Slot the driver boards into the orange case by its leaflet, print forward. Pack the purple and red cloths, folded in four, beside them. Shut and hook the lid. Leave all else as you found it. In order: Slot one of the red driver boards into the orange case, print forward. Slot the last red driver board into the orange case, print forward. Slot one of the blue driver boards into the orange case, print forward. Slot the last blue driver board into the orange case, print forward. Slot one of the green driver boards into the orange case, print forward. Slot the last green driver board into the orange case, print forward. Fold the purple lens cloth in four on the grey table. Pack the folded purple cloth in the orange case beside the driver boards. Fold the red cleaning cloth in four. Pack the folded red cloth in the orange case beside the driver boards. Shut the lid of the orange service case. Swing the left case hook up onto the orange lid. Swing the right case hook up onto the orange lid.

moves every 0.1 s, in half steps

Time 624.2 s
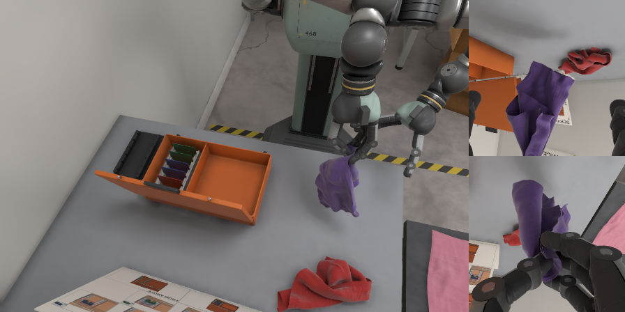C556 R550650348502594466600500506000t500497643i523504644m500514647r477501644e504588433 L582679364436558449562500422126t500575645i523400631m500426647r477397629e698636426

Lt500499499m500502500
R499498504498498500500 L500500502t500495500m500505500
R499498504498496500500 L501502502500502500500t500493500m500508500r500499499
R499498506500494500500 L504502501500504500500t500491500m500510500
R500498508500492500500 L504504499500508500500t500490500m500510500
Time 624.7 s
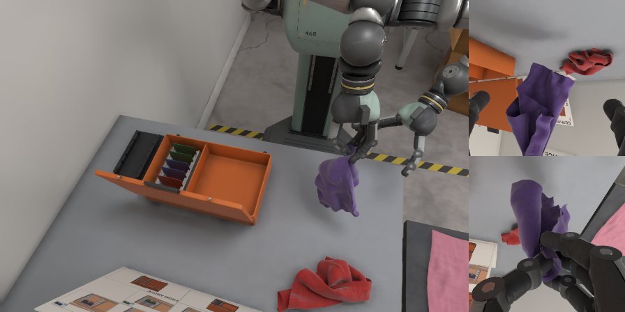C556 R550650349503594466600500509000t500497643i523504644m500514647r477501644e503588433 L582680364435558451560500420113t500567645i523398629m500436647r477399631e699637427

R500498508500488500500 L507506497500510500500t500491500m500511500
R498496510500484500500 L509508496500512500500t500493499m500511499
R498496510499482498500 L510510494500514500500t500494499m500511499
R499496512499480498500e482496508 L510512494500516500500t500494500m500511500
R499498512500478500500e486494509 L510514494500516500500t500493500m500511500
